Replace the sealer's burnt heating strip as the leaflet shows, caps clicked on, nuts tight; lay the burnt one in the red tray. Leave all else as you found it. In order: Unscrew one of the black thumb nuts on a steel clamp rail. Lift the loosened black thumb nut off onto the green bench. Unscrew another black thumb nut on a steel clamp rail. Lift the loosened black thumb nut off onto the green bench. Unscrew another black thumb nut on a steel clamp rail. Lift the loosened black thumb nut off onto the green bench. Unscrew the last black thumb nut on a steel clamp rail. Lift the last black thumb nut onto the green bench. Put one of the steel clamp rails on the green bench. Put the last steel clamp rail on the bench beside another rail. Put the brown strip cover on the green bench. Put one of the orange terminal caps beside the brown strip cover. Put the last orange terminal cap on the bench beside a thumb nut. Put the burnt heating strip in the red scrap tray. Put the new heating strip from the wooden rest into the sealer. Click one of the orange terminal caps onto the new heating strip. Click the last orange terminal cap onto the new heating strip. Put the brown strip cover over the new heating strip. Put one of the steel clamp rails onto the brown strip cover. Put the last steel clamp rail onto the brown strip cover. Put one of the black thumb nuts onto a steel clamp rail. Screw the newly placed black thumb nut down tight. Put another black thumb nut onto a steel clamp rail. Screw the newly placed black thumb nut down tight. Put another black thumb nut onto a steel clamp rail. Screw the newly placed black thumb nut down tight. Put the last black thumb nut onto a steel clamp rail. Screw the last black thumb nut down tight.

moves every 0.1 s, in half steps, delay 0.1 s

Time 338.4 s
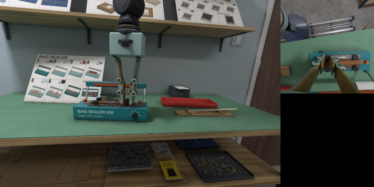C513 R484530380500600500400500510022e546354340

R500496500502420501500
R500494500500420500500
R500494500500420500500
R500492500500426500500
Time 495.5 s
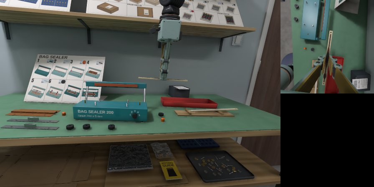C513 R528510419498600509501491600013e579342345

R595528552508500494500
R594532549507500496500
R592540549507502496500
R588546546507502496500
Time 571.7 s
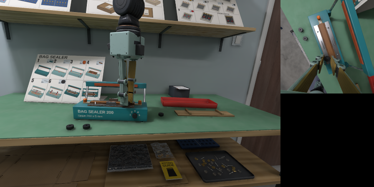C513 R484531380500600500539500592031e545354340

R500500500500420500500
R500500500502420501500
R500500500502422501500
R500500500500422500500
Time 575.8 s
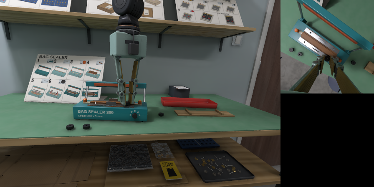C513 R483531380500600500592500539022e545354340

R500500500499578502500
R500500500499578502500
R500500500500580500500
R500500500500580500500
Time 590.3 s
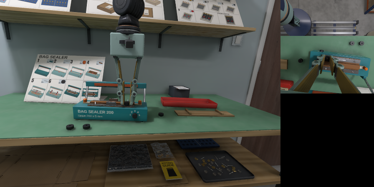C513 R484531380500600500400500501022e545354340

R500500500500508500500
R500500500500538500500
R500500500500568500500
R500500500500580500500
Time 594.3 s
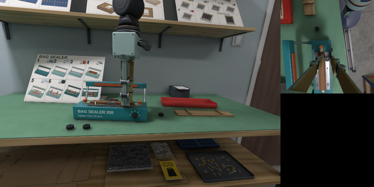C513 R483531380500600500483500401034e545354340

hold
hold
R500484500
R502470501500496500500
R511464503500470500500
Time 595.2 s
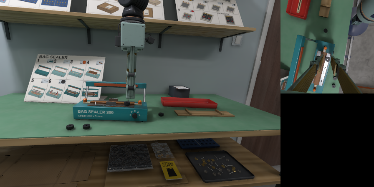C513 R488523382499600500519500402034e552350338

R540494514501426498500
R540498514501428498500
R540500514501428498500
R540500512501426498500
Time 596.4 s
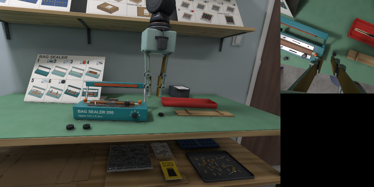C513 R512525390499600500596501529034e565346342

R531524509501428498500
R527528508502426499500
R524532509502426499500
R517536505502428499500
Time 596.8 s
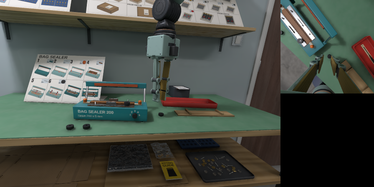C513 R519531393499600500566501575034e565347347

R511536503501432498500
R506530502501452498500
R504522501500472500500
R500512500
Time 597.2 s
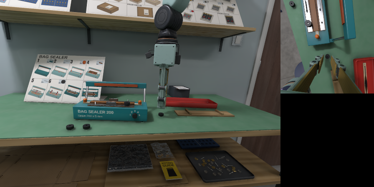C513 R522538393500600500524500597034e562351352

R500502500502498501500
R501498498
hold
R500502500
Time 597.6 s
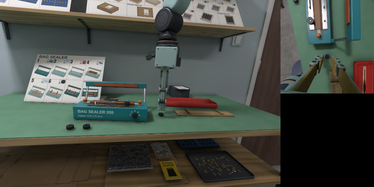C513 R522539393500600500519500598034e561351352

R499512502
R499524502
R498530499
R500526500
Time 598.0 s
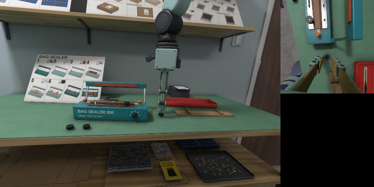C513 R522542394500600500519500598034e560353354

R500520500
R500514500500500500500
hold
hold
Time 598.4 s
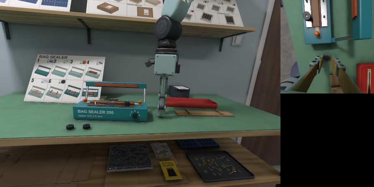C513 R522547393500600500519500598034e557355357

hold
hold
R500500500500500500484
hold
hold
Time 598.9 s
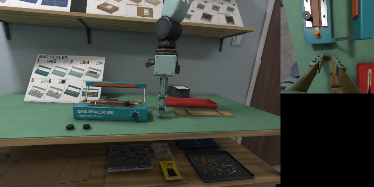C513 R522547393500600500519500598034e557355357

hold
hold
hold
R500500500500500500493
R500500500500500500504
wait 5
R500488500
R500472500500494500500
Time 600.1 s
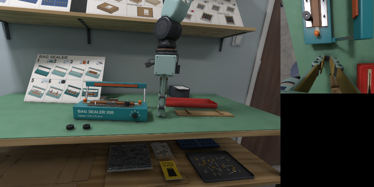C513 R522547393500600500519500598022e557355357

R498454499500470500500
R494446498500444500500
R491444495498430499500
R485444493499426498500
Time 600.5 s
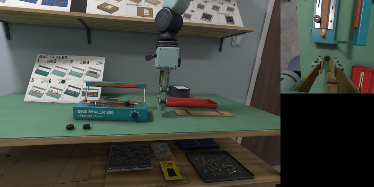C513 R521538393499600501497499600022e562350351

R476446491499424498500
R469450486500426500500
R462458486500426500500
R456462487498426499500
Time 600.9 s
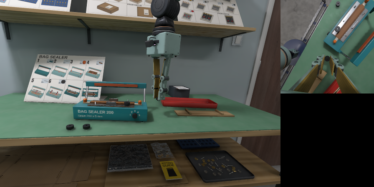C513 R517526391500600501444500583022e566346343

R449470489498426499500
R446478492498426501500
R443486495498426501500
R441492501499426502500
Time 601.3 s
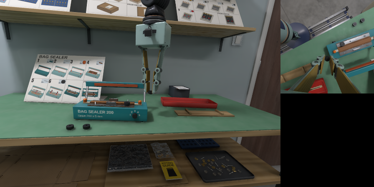C513 R506519389501600501408501540022e564345339

R440498505499426502500
R441504509499426502500
R443512514499426504500
R447520517499428504500
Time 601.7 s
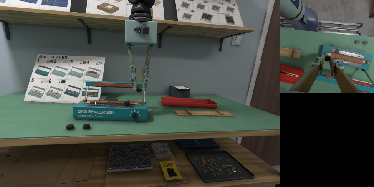C513 R494518390502600500401502485022e557348340

R457526518499434504500
R469530513501444502500
R485526508501466502500
R495520503501488502500
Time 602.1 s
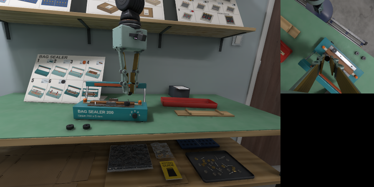C513 R484524393501600499421501439022e548354345

R500510500
hold
hold
hold
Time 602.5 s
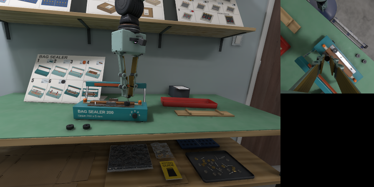C513 R483526393500600500424500435022e547355346

hold
R500502500
R500504500
R500506500
R502506501
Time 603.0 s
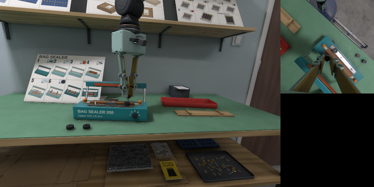C513 R483527393500600500424500435022e547355346

R502508501
R500508500
R498510499
R500510500
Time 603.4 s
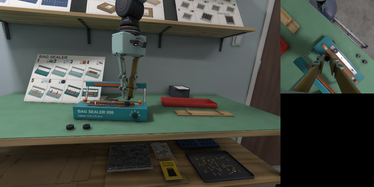C513 R484529393500600500424500435022e546356346

R500510500
R500508500
hold
R500500500
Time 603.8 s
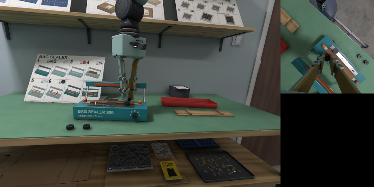C513 R483530393500600500424500435022e545356347

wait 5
R500500500500534500500
R500500500500566500500
R500500500500578500500
R500500500500578500500
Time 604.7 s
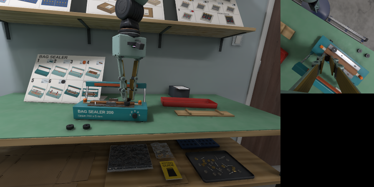C513 R483530393500600500410500456022e545356347

R500500500500580500500
R500500500500580500500
R500500500500578500500
R500500500500578500500
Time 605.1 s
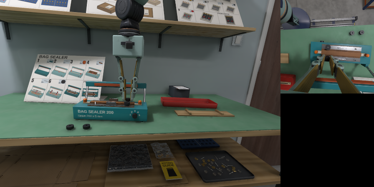C513 R483530393500600500401500514022e545356347

R500500500500580500500
R500500500500580500500
R500500500500578500500
R500502500500578500500
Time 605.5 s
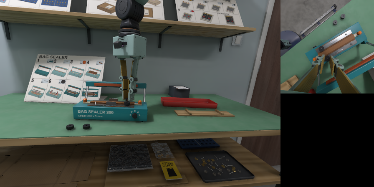C513 R483530393500600500427500568022e545356347

R500502500500580500500
R500502500500580500500
R500502500500580500500
R500502500500580500500
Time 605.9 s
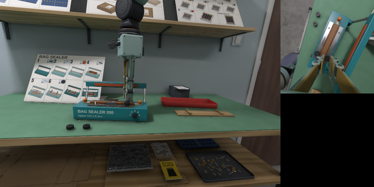C513 R483530393500600500478500597022e545356347

R500502500500578500500
R500502500500578500500
R500502500500580500500
R500502500500580500500
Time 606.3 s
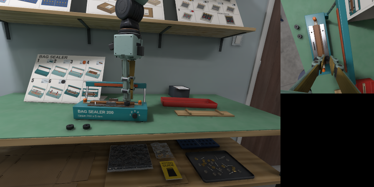C513 R483530393500600500537500593022e545356347

R500502500500578500500
R500502500500580500500
R500502500500580500500
R500502500500580500500
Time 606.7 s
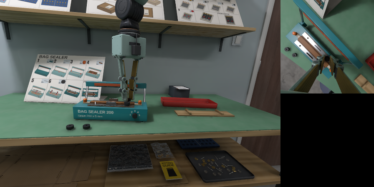C513 R483530393500600500583500555022e545356347

R500502500500578500500
R500502500500578500500
R500502500499580502500
R500502500499580502500
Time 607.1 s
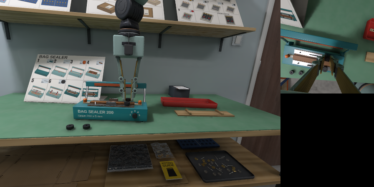C513 R483530393500600500600500499022e545357347

R500502500500580500500
R500502500500580500500
R500502500500578500500
R500502500500578500500
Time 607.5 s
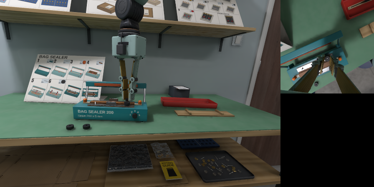C513 R483530393500600500581500441022e545356347

R500502500500580500500
R500502500500580500500
R500502500500580500500
R500502500500578500500
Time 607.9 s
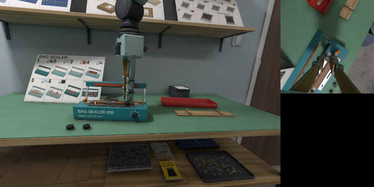C513 R483530393500600500534500406022e545357347

R500502500500558500500
R500502500499526502500
hold
hold
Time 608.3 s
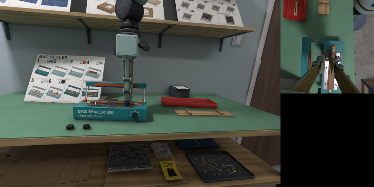C513 R483530393500600500493500400022e545356347

R500502500501502498510
R500502500501502498508
hold
R500502500500498500500
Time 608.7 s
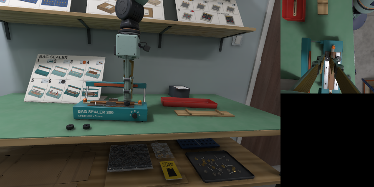C513 R483530393500600500491500400023e545356347

hold
hold
R500500500500492500500
R500500500500464500500
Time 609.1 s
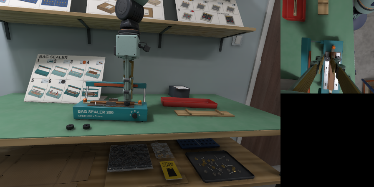C513 R483531393500600500492500400031e545357347

R500500500500434500500
R500500500500420500500
R500500500500420500500
R500500500500420500500
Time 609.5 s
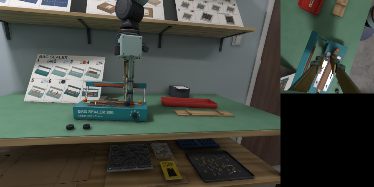C513 R483531393500600500533500406031e545357347

R500500500500420500500
R500500500500422500500
R500500500500422500500
R500500500500420500500
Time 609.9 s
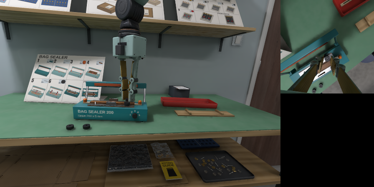C513 R483531393500600500581500441031e545357347

R500500500500420500500
R500500500500422500500
R500500500500422500500
R500500500500420500500
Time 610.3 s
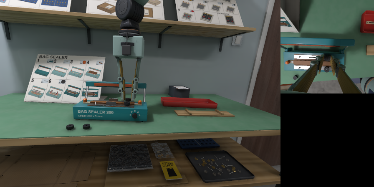C513 R483531393500600500600500497031e545356347

R500500500500420500500
R500500500500420500500
R500500500500422500500
R500500500500422500500
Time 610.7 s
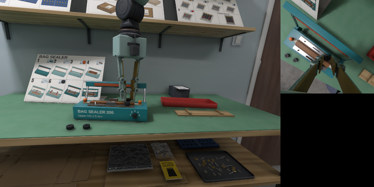C513 R483531393500600500584500555031e545356347

R500500500500420500500
R499500502500420500500
R499500502500422500500
R500500500500422500500
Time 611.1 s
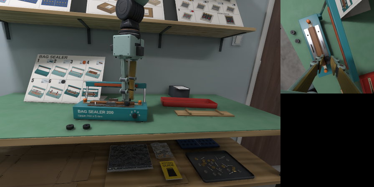C513 R483531393500600500538500593031e545357347

R501500498502420501500
R500500500502420501500
R500500500500420500500
R500500500500420500500
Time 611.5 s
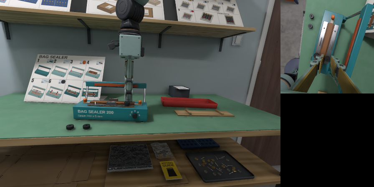C513 R483531393500600500479500598031e545356347

R500500500500422500500
R500500500500422500500
R500502500500420500500
R500500500500420500500
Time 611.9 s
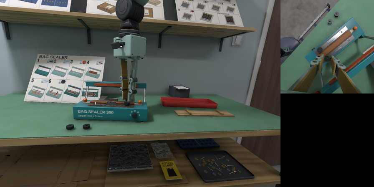C513 R483531393500600500427500568031e545357347

R500500500500422500500
R500500500500424500500
R500500500500450500500
hold
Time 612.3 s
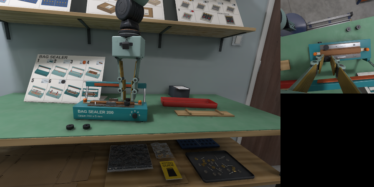C513 R483531393500600500401500515031e545357347

hold
hold
R500500500500500500487
hold
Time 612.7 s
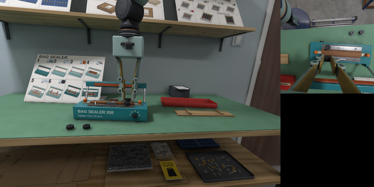C513 R483531393500600500400500508031e545357347

hold
hold
R500500500502516501500
R500500500502548501493
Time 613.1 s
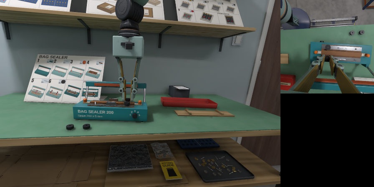C513 R483531393500600500400500509023e545357347

R500500500500572500504
R500500500498578499500
R500500500500578500500
R500500500500580500500
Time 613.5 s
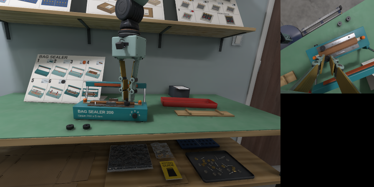C513 R483531393500600500418500557022e545357347

R500500500500580500500
R500500500499580502500
R500500500500580500500
R500500500500580500500
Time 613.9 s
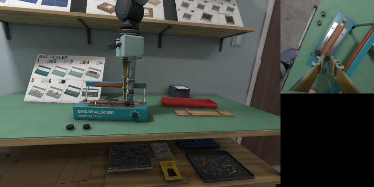C513 R483531393500600500466500594022e545357347

R500500500500578500500
R500500500499578502500
R500500500500580500500
R500500500500580500500
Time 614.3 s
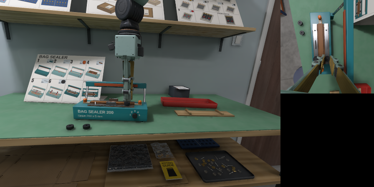C513 R483531393500600500525500597022e545357347

R500500500500580500500
R500500500499580502500
R500500500499578502500
R500500500500578500500
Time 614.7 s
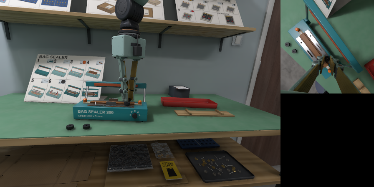C513 R483531393500600500576500566022e545357347

R500500500498580499500
R500500500500580500500
R500500500500580500500
R500500500500580500500
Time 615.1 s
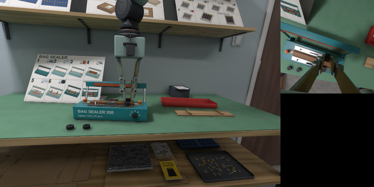C513 R483531393500600500599500511022e545357347

R500500500499578502500
R500500500499578502500
R500500500500580500500
R500500500500580500500
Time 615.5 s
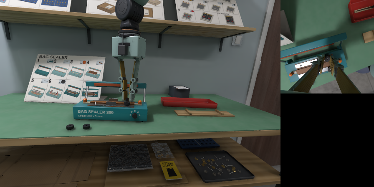C513 R483531393500600500588500453022e545357347

R500500500500580500500
R500500500499580502500
R500500500499578502500
R500500500500578500500
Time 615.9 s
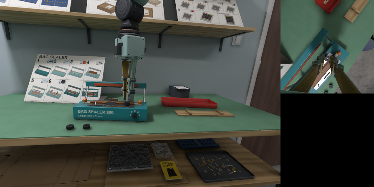C513 R484531393500600500545500411022e545357347

R500500500500580500500
R500500500500570500500
R500500500500540500500
hold
